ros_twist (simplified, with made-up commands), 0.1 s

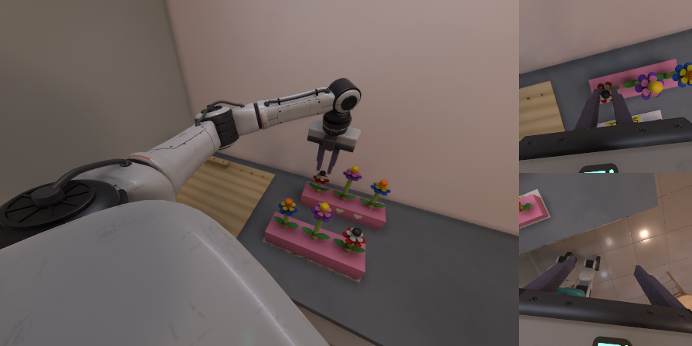R 366 -246 340, 0 0 -100, 0 -100 0, 128. L 607 309 164, 21 8 -98, 35 -94 0, 25. Base. Head 51 40. Camera 124 66 550, 48 60 -64, 78 -63 0

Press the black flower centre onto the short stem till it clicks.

right_twist: {linear: {x: 0.000, y: 0.000, z: 0.000}, angular: {x: 0.00, y: 0.00, z: 0.00}}
right_gripper: {position: 0.128}
left_twist: {linear: {x: 0.011, y: -0.002, z: 0.012}, angular: {x: 0.00, y: 0.00, z: 0.00}}
left_gripper: {position: 0.025}
cmd_vel: {linear: {x: 0.000, y: 0.000}, angular: {z: 0.00}}
head: {pan: 0.00, tilt: 0.00}
